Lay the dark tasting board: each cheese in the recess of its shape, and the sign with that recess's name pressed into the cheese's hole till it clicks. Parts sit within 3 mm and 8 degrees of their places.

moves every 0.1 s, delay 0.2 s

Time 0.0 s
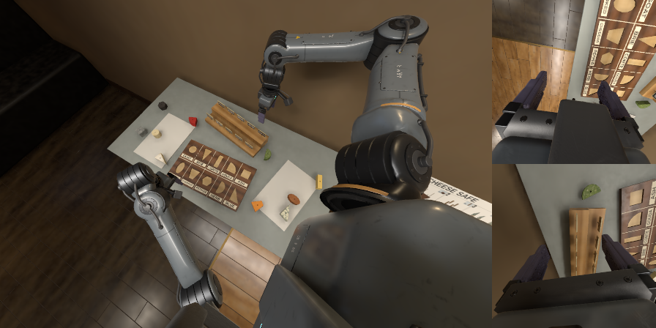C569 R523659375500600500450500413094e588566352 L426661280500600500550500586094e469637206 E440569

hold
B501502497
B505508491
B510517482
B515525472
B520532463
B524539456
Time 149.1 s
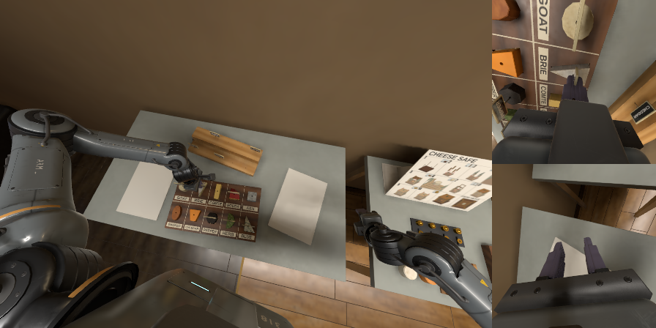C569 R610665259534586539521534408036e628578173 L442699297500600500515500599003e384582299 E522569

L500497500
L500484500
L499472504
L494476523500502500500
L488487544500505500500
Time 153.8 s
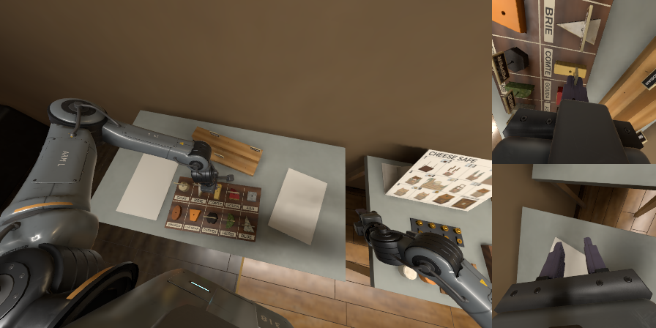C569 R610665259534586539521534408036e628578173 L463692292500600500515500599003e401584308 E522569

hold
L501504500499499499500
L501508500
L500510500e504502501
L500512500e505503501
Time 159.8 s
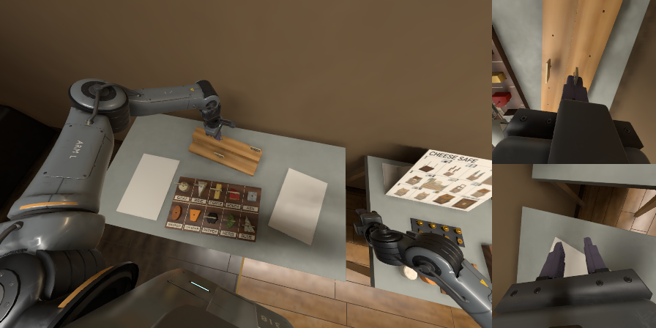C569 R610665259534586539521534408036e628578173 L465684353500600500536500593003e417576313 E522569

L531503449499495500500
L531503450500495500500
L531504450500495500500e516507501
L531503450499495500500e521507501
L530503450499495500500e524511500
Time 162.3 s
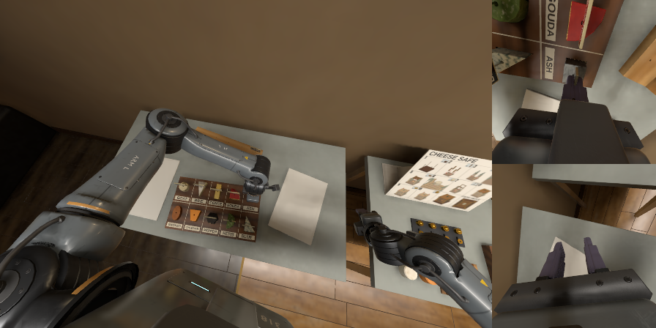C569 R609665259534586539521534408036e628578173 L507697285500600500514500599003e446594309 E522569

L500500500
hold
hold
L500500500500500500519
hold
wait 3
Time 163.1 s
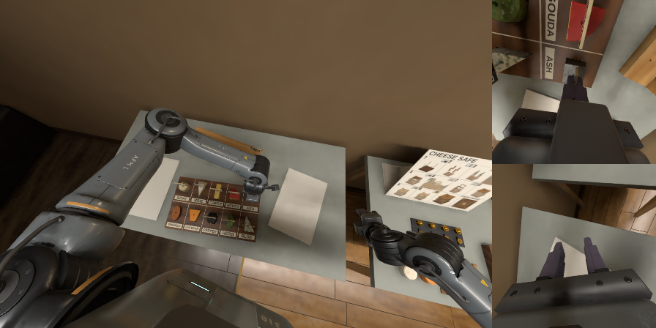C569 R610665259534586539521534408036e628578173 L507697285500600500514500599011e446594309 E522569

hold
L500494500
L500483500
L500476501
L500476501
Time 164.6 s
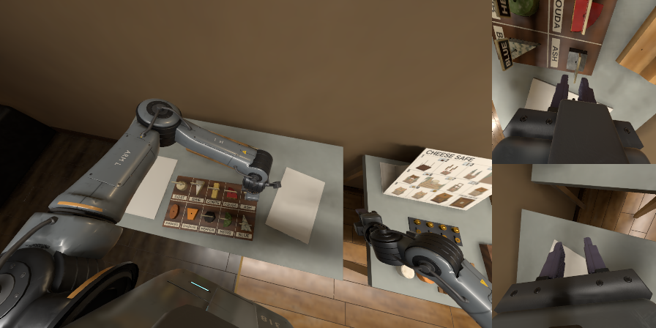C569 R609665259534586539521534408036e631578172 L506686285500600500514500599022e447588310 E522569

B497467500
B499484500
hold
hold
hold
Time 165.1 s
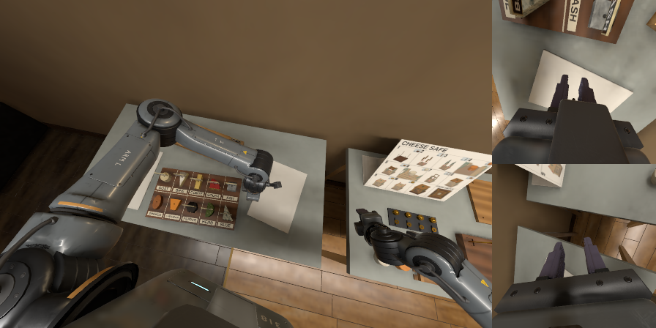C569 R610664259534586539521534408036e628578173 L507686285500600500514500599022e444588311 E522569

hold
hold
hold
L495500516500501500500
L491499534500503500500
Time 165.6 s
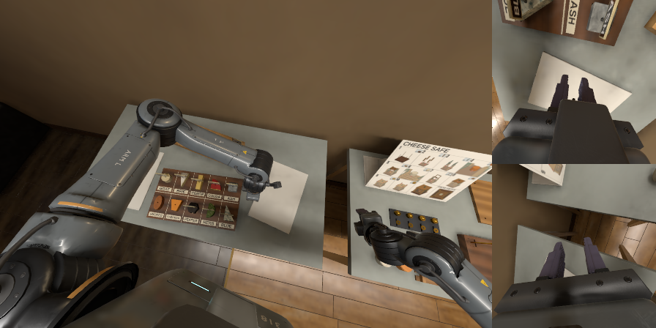C569 R609665259534586539521534408036e628578173 L507686285500600500514500599022e445588311 E522569

L486498550500504500500
L484498558500506500500
L483498561500507500500
L483498561500507500500
L482499561500507500500
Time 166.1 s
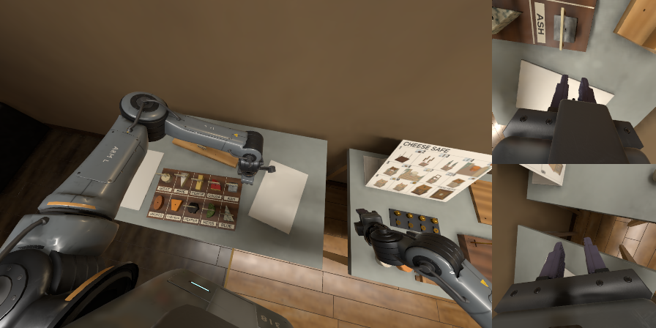C569 R609665259534586539521534408036e628578173 L501685309500600500522500597022e434582313 E522569

L483499562500507500500
L483498561500507500500
L485498559501506500500
L487498549501505500500
L490499535
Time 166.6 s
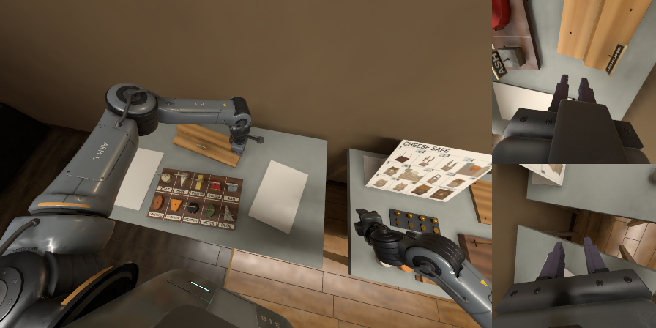C569 R610665259534586539521534408036e628578173 L491684343500600499535501594022e435579314 E522569

L494500519501501500500
hold
hold
hold
L500511500
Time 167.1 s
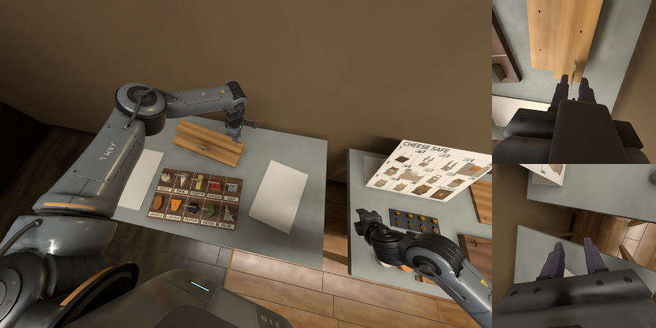C569 R609665259534586539521534408036e628578173 L487684356500600500538500592022e438579314 E522569

L500521500
L500523499
L501517500
L500510501500500500500
hold
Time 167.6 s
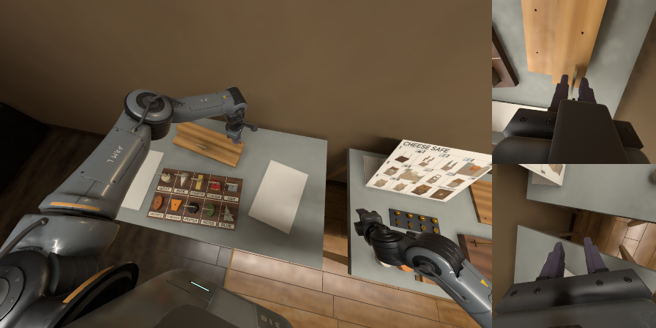C569 R610665259534586539521534408036e628578173 L487692356500600500538500592022e442584312 E522569

hold
hold
L500499500500500500478
hold
hold
hold
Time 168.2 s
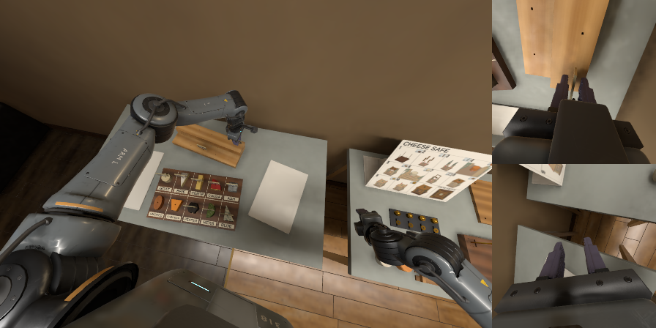C569 R610665259534586539521534408036e628578173 L487694356500600500538500592022e442585312 E522569

hold
hold
L500497500
L500489500
L500481500
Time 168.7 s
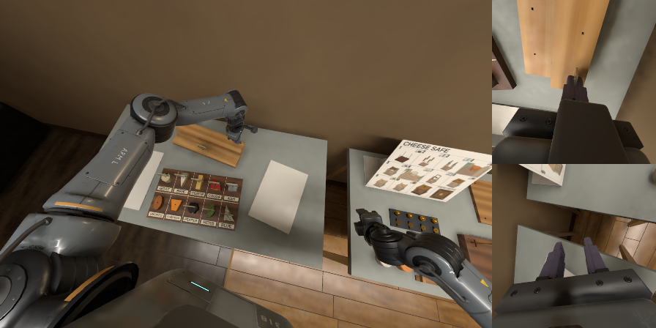C569 R610665259534586539521534408036e628578173 L487693356500600500538500592003e442585312 E522569

L500475500
L491476495
L475482484500499500500
L460487474499498500500
L453488469499497500500
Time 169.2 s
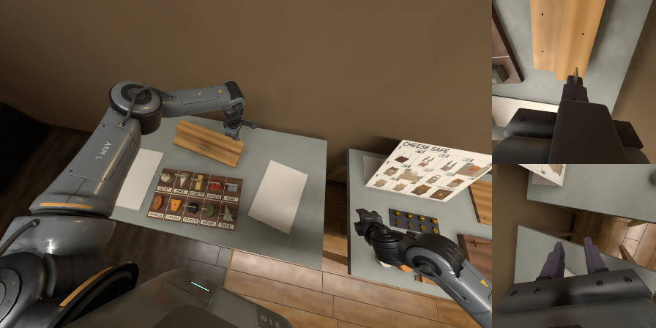C569 R610664259534586539521534408036e628578173 L482682353500600501538499593003e430576314 E522569

L450491467499497500500
L449495466499497500500e443491486
L448498465500496500500e446492482
L449499465500496500500
L449500465499496500500
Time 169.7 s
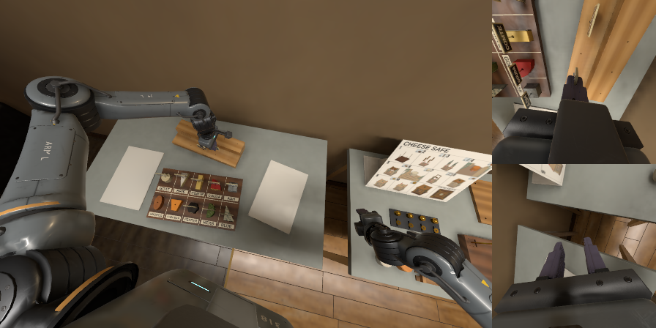C569 R610664259534586539521534408036e628577173 L458677337500600500533500594003e403571310 E522569

L449501465499496500500
L449501465500496500500
L450502464500496500500
L451504462499496501500
L452508461499496501500
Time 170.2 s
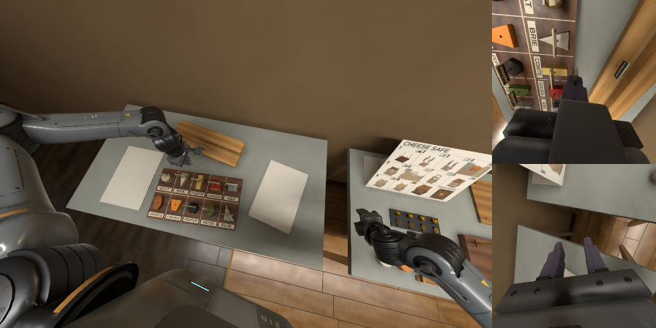C569 R609664259534586539521534408036e628578173 L426677315500600501524499597003e369570288 E522569

L455512460500497500500
L457515459500497500500
L459516457500496500500
L461517456500497500500
L468517460500498500500e488489465
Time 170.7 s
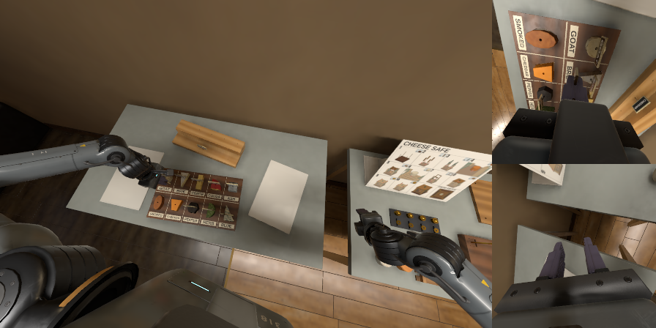C569 R609664259534586539521534408036e628578173 L403683295500600500518500598003e354571266 E522569

L478516470e494490481
L488512483500499500500e497494494
L495506493e499497500
hold
hold
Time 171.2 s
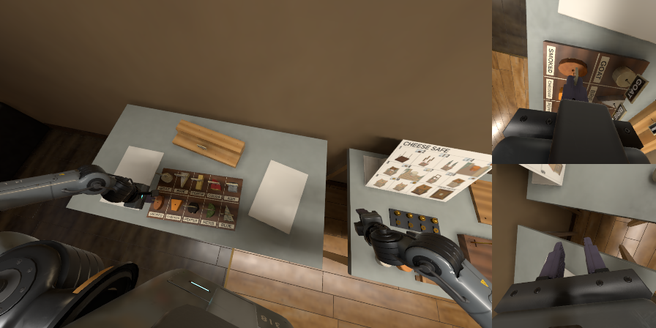C569 R610665259534586539521534408036e628578173 L390691278500600500515500599003e348567250 E522569

hold
hold
L501503500
L502507500
L501510500
L500512500
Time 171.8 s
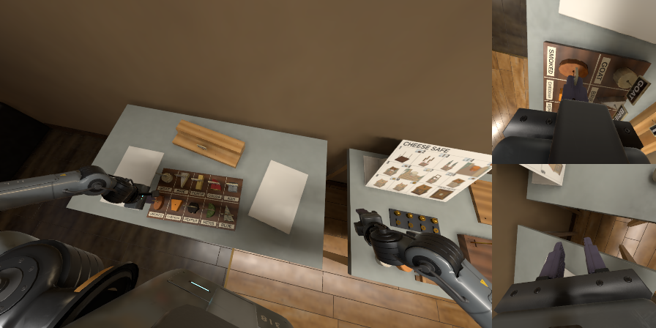C569 R610665259534586539521534408036e628578173 L390693278500600500515500599003e348567252 E522569

L500513499
L500514500
L500509500
L500506500
L500503500
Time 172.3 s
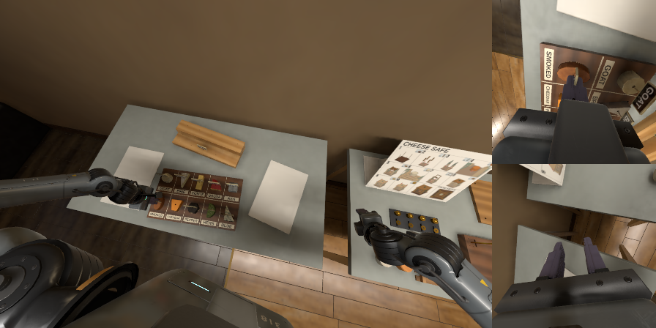C569 R609665259534586539521534408036e628578173 L391698278500600500515500599003e350569256 E522569

L500500500
hold
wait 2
L500500500500500500519
hold
hold
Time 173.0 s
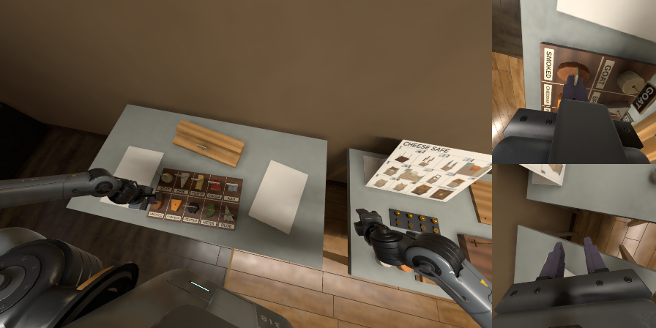C569 R610665259534586539521534408036e628578173 L391698278500600500515500599003e350569256 E522569

hold
hold
hold
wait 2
L500491500
L500475500
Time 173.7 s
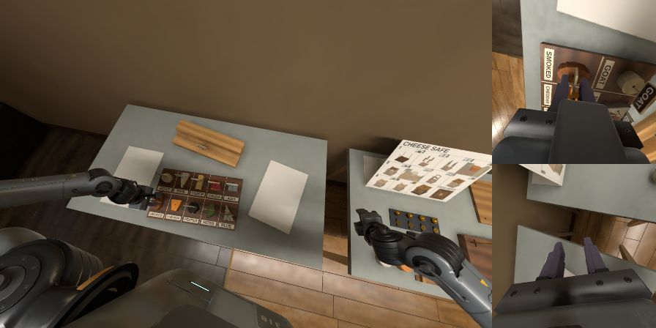C569 R610665259534586539521534408036e628578173 L391698278500600500515500599022e350569256 E522569

L505470512500501500500
L513476531500503500500
L523486547500504500500
L528494554500504500500
L531499554500505500500
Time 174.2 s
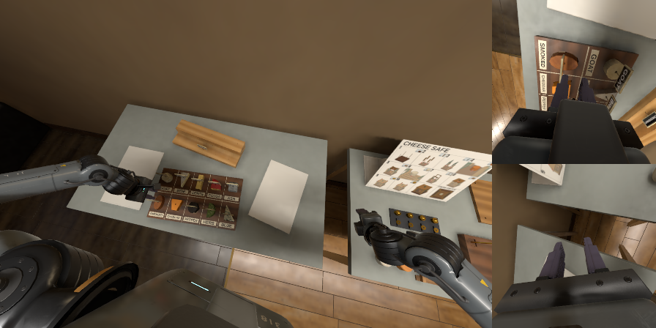C569 R609665259534586539521534408036e628578173 L395686287500600500518500598022e349567253 E522569

L533500553500505500500
L534501552500505500500
L535502552500506500500
L536505551500506500500
L537508550500506500500e543511542
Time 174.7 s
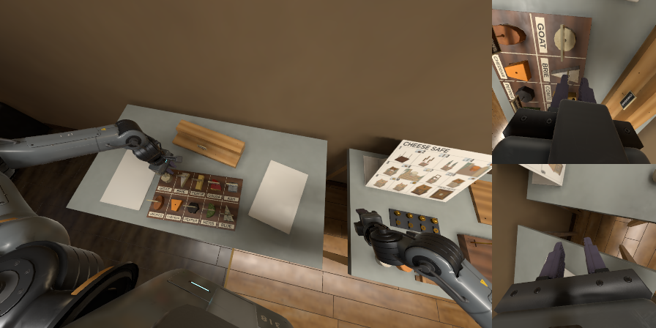C569 R609665259534586539521534408036e628578173 L414686320500600500528500596022e365576283 E522569

L537511548501505500500e546510539
L536514548501504500500
L531515542500504500500
L525512533500503500500
L515512521
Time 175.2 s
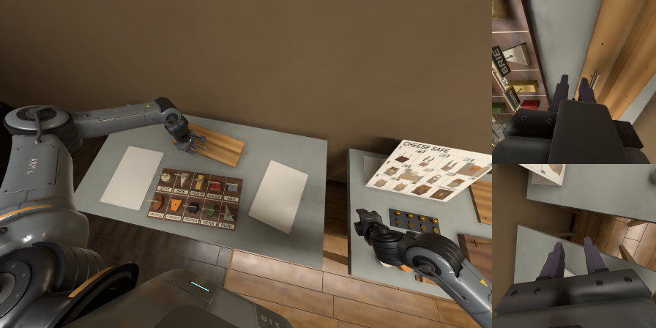C569 R610665259534586539521534408036e628578173 L434693346500600499537500593022e391582303 E522569

L506516509
L500520501
L499520499
L499515500
L500507500
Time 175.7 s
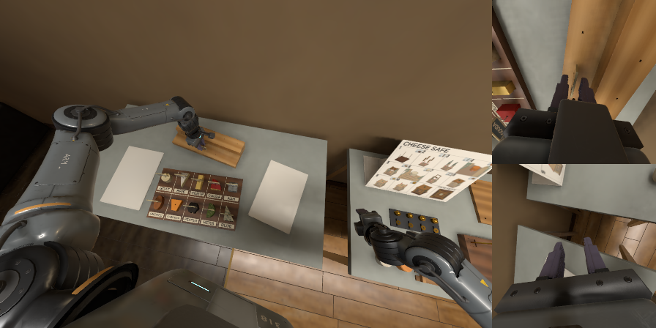C569 R610665259534586539521534408036e628578173 L438702352500600499538501593022e400588306 E522569

hold
hold
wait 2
L500500500500501500478
hold
hold
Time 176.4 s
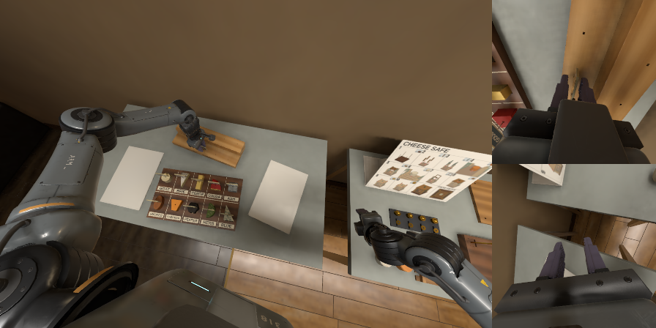C569 R610665259534586539521534408036e628578173 L439704352500600500538500592022e401589306 E522569

hold
hold
hold
hold
hold
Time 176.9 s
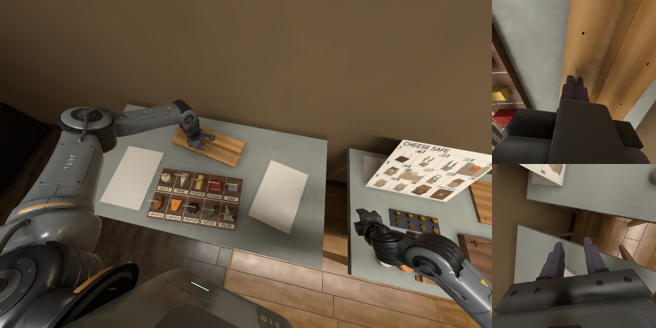C569 R610665259534586539521534408036e628578173 L439703352500600500539500592003e401589306 E522569

L500496500
L500489500
L500481500
L500475500
L497471492500499500500
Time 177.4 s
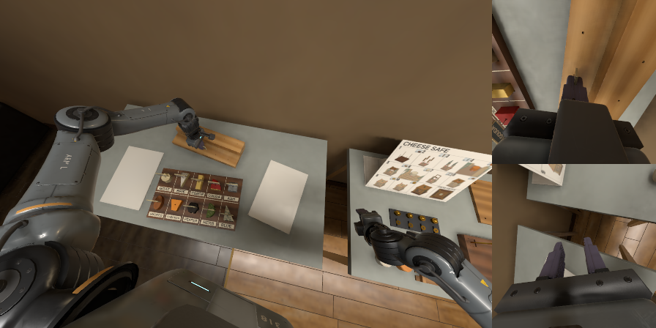C569 R610665259534586539521534408036e628578173 L438700352500600500539500592003e400588306 E522569

L493468479500498500500
L487468465500497500500
L483470454499495500500
L481477448499494500500
L479488443499495500500
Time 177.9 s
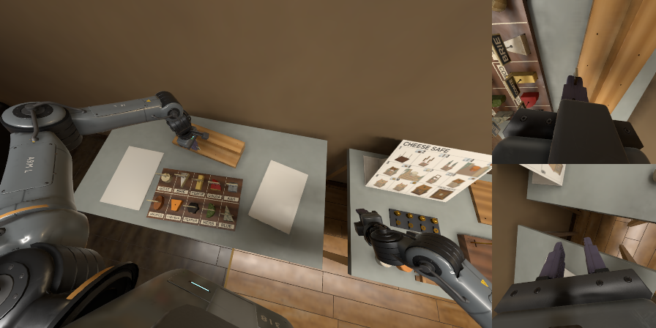C569 R610665259534586539521534408036e628578173 L433682337500600501534499594003e381577298 E522569

L479496441499495500500
L479501440500494500500
L480505441500494500500
L480510441499494500500
L481516442499494500500
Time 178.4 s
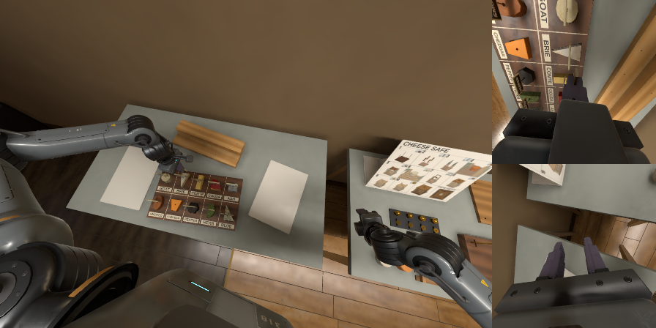C569 R610665259534586539521534408036e628578173 L423679308500600501525499597003e365575284 E522569

L482521445500495500500
L485523453500496500500
L490521465
L495515479500499500500
L498507492
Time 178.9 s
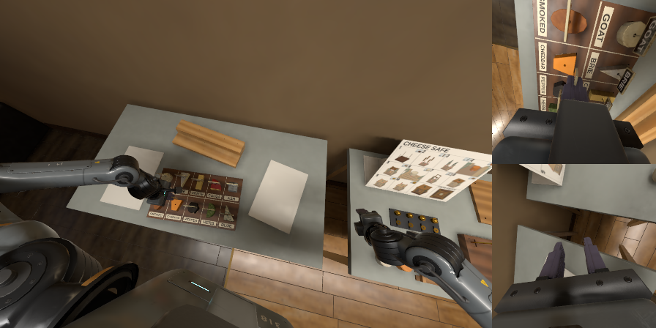C569 R609665259534586539521534408036e628578173 L413689279500600500515500599003e355573269 E522569

hold
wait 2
L500500500
hold
L500503500
L501507500500500499500
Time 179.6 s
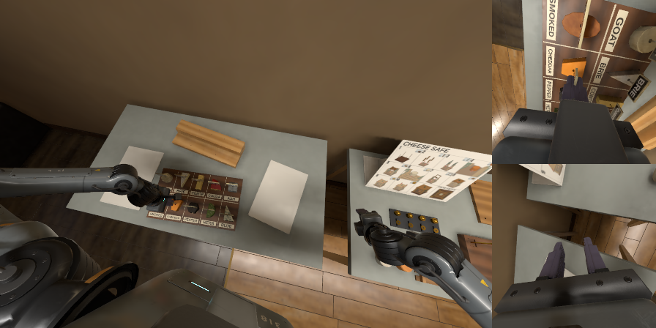C569 R610665259534586539521534408036e628578173 L412692276500600500515500599003e355574268 E522569

L501510500
L500512499
L500514499
L501514500
L500508501
